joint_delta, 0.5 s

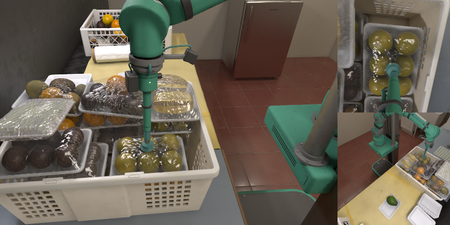R joints -101 25 17 69 -16 78 -30, -85 621 186, -10 4 -99, -96 -28 9, 0. Torso joints 531. Camera -516 597 623, 79 -5 -61, -6 -100 0

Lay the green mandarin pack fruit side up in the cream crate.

R501501506503506487502500
